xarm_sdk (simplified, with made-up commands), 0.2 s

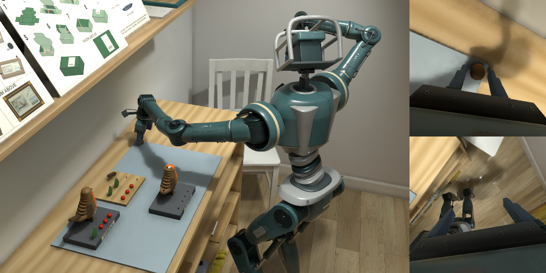R 287 -301 1187, 0 0 -100, 0 -100 0, 110. L 637 344 875, 16 13 -98, 66 -75 0, 47. Base. Camera -827 1312 1979, 62 -58 -53, -68 -74 2
right.set_servo_cartesian([287.1, -301.5, 1187.3, 180.0, 0.0, 0.0])
right.set_gripper_position(850)
left.set_servo_cartesian([636.7, 343.8, 874.5, 179.8, -11.8, 41.0])
left.set_gripper_position(367)
base.move(0.0, 0.0, 0.0)

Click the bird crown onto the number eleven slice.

right.set_servo_cartesian([287.1, -301.8, 1187.2, 180.0, 0.0, 0.0])
left.set_servo_cartesian([636.3, 343.5, 872.1, 179.8, -11.8, 41.0])
base.move(0.1, 0.0, 0.0)
